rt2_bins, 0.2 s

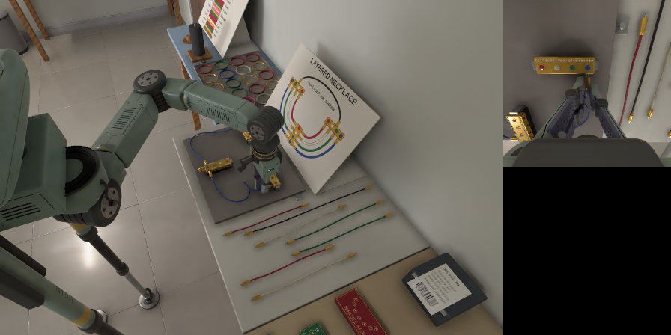R 659 16 846, -1 0 -100, 3 -100 0, 7. Base. Camera 441 -496 1593, 21 61 -77, 94 -35 -2

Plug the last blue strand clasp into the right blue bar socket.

0 131 128 128 129 128 128 255 128 128 128
